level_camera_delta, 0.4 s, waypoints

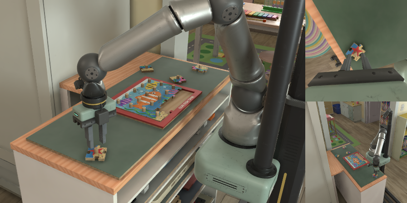R -143 586 868, 0 100 0, 75 0 66, 30. Base. Camera 643, 1 46 89, 100 -3 0

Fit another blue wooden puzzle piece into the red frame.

R498523498499500500500 B500500500
